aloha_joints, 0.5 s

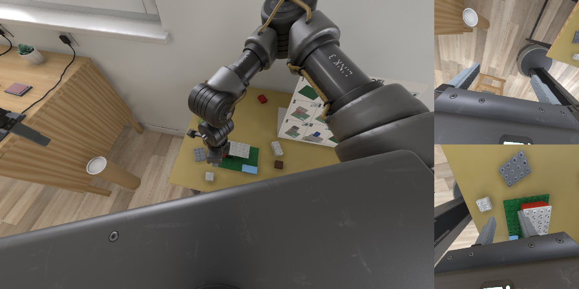R joints 96 1 -113 128 -68 -9 -36, 331 -58 85, 0 0 -100, 94 -34 0, 48. L joints 148 58 -130 128 -83 29 132, 382 406 321, 0 0 -100, -33 -94 0, 110. Torso joints 750. Camera 112 -13 626, 45 -10 -89, -21 -98 0
[2.575, 1.020, -2.271, 2.233, -1.444, 0.499, 2.303, 1.00, 1.671, 0.015, -1.978, 2.232, -1.188, -0.161, -0.633, 0.44, 0.750]

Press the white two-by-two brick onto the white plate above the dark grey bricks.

[2.574, 1.020, -2.271, 2.233, -1.443, 0.498, 2.303, 1.00, 1.596, -0.153, -1.996, 2.229, -1.212, -0.239, -0.527, 0.44, 0.750]
